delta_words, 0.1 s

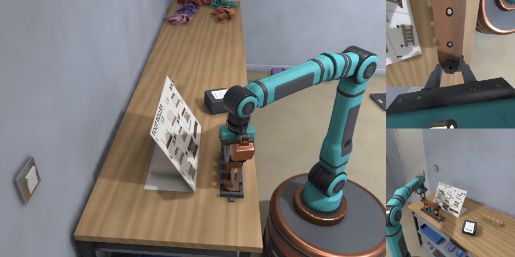R 145 805 957, -1 100 0, 99 1 14, 42. Base. Camera 1824, 0 58 81, 100 0 0

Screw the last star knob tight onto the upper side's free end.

R left 1 away 1 ccw 35 tipright 1 B500500500
